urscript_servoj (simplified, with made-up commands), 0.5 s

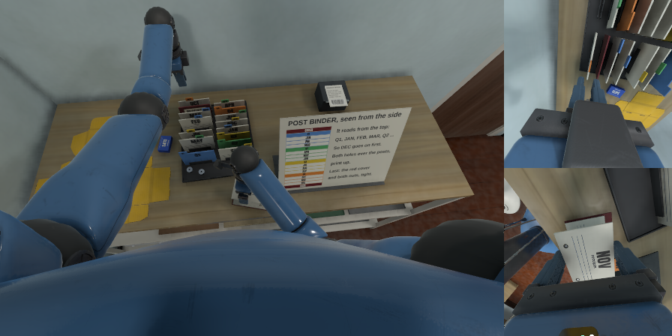R joints -41 1 107 0 -108 140, 352 19 85, 0 0 -100, 99 -17 0, 89. L joints 4 56 40 0 -93 -85, 730 259 204, 5 1 -100, -99 -14 -5, 16. Torso joints 743. Base. Head 0 66. Camera 90 0 845, 41 0 -91, 0 -100 0
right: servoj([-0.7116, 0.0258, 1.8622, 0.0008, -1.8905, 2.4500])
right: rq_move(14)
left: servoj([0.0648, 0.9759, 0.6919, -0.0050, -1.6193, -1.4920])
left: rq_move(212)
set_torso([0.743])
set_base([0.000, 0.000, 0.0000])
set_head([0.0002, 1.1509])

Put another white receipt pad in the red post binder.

right: servoj([-0.7134, 0.0132, 1.8065, 0.0006, -1.8209, 2.4515])
right: rq_move(41)
left: servoj([0.0646, 0.9755, 0.6929, -0.0051, -1.6199, -1.4919])
set_base([0.000, 0.000, -0.0002])
